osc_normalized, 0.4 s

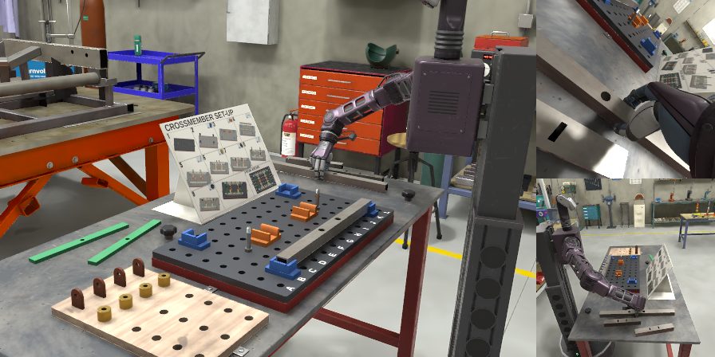R 416 -401 0, 0 1 -100, 22 97 1, 23, tips 13 23 104, 20 59 105, 6 59 105, -8 34 51, -18 34 46. Base. Camera 43 1466 588, 28 -91 -31, -95 -30 3

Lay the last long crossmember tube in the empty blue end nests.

[-0.003, 0.000, 0.175, 0.000, 0.000, 0.000, 0.79, 0.001, 0.007, -0.002, 0.000, 0.000, 0.000, 0.000, 0.000, 0.000, 0.001, 0.003, -0.012, -0.004, -0.002, -0.013, 0.000, 0.000, 0.000]
